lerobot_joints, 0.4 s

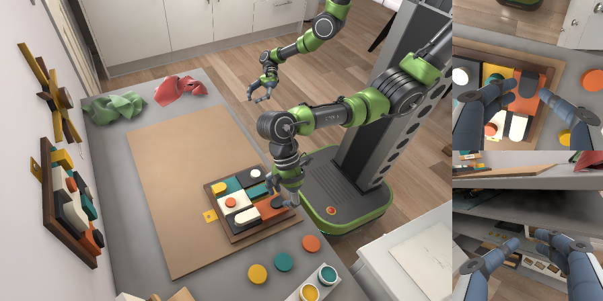R joints 62 1 49 53 -109 -39, 379 -324 721, 86 40 -31, 42 -91 0, 22, tips 0 -20 145, 12 19 146, -12 19 146. L joints -5 25 72 -37 -102 -85, 605 235 855, -1 -5 -100, -12 99 -5, 31, tips 0 24 145, 12 -23 146, -12 -25 146. Torso joints 668. Base. Camera 913 559 1542, -27 -60 -76, -91 42 -1
{"right_j1.pos": 62.5, "right_j2.pos": 1.5, "right_j3.pos": 49.3, "right_j4.pos": 53.3, "right_j5.pos": -108.6, "right_j6.pos": -38.7, "right_grip.pos": 17, "right_thumb_x.pos": 0.0, "right_thumb_y.pos": -20.2, "right_thumb_z.pos": 145.4, "right_index_x.pos": 11.5, "right_index_y.pos": 18.7, "right_index_z.pos": 146.3, "right_middle_x.pos": -11.5, "right_middle_y.pos": 18.9, "right_middle_z.pos": 146.3, "left_j1.pos": -4.7, "left_j2.pos": 24.5, "left_j3.pos": 71.6, "left_j4.pos": -37.0, "left_j5.pos": -102.4, "left_j6.pos": -84.8, "left_grip.pos": 25, "left_thumb_x.pos": 0.0, "left_thumb_y.pos": 24.2, "left_thumb_z.pos": 144.8, "left_index_x.pos": 11.5, "left_index_y.pos": -23.4, "left_index_z.pos": 146.4, "left_middle_x.pos": -11.5, "left_middle_y.pos": -24.8, "left_middle_z.pos": 146.1, "t1.pos": 667.6, "forward.pos": 0.0, "left.pos": 0.0, "turn_left.pos": 0.0}

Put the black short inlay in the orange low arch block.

{"right_j1.pos": 62.5, "right_j2.pos": 1.5, "right_j3.pos": 49.3, "right_j4.pos": 53.3, "right_j5.pos": -108.7, "right_j6.pos": -38.6, "right_grip.pos": 17, "right_thumb_x.pos": 0.0, "right_thumb_y.pos": -20.4, "right_thumb_z.pos": 145.5, "right_index_x.pos": 11.5, "right_index_y.pos": 19.0, "right_index_z.pos": 146.4, "right_middle_x.pos": -11.5, "right_middle_y.pos": 18.8, "right_middle_z.pos": 146.2, "left_j1.pos": -6.6, "left_j2.pos": 8.0, "left_j3.pos": 108.2, "left_j4.pos": -40.0, "left_j5.pos": -104.9, "left_j6.pos": -85.3, "left_grip.pos": 36, "left_thumb_x.pos": 0.0, "left_thumb_y.pos": 31.8, "left_thumb_z.pos": 144.8, "left_index_x.pos": 11.5, "left_index_y.pos": -30.9, "left_index_z.pos": 146.4, "left_middle_x.pos": -11.5, "left_middle_y.pos": -30.9, "left_middle_z.pos": 146.1, "t1.pos": 667.6, "forward.pos": 0.1, "left.pos": 0.0, "turn_left.pos": 0.0}
